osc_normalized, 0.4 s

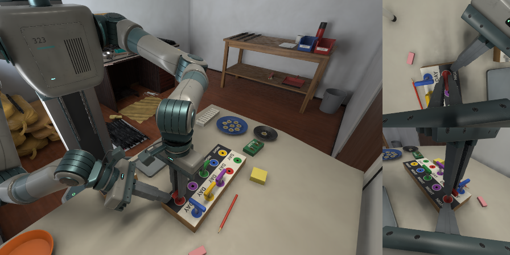R 674 6 832, 47 62 -63, 80 -60 0, 0. L 704 38 867, -1 0 -100, -99 -13 1, 11. Camera 964 -175 1343, -57 57 -59, 70 71 1

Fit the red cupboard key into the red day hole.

[0.000, 0.000, 0.000, 0.000, 0.000, 0.000, 1.00, 0.013, 0.072, 0.321, 0.000, 0.000, 0.000, 1.00]
